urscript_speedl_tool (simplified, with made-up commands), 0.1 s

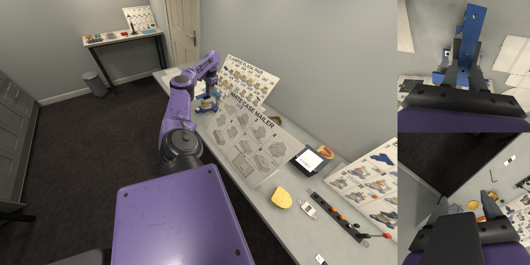R 445 322 -365, 0 100 0, 2 0 100, 73. L 72 534 765, 0 100 0, -50 0 87, 27. Base. Head 74 52. Camera 674, 0 79 62, 100 0 0

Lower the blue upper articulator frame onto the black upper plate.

right: speedl(in_tool([0.000, 0.000, 0.000, 0.00, 0.00, 0.00]), a=5)
right: rq_move(57)
left: speedl(in_tool([0.001, 0.002, 0.025, 0.00, 0.00, 0.00]), a=5)
left: rq_move(255)
set_base([0.000, 0.000, 0.00])
set_head([0.00, 0.00])
